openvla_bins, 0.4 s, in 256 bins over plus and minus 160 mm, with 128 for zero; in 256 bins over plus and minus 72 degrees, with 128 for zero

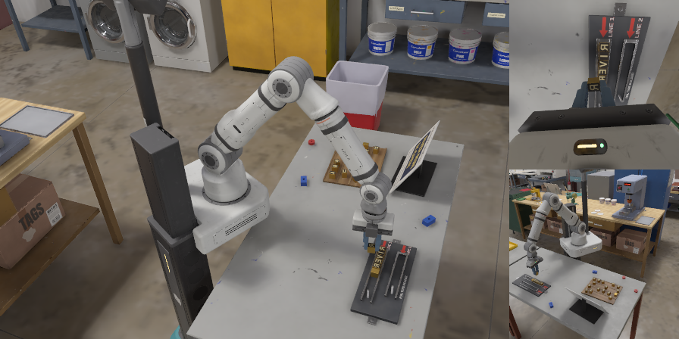R 348 226 1524, 9 79 61, 95 11 -29, 21. Base. Camera 1244, -9 -79 -61

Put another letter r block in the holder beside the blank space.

127 166 111 129 135 134 26 128 128 128
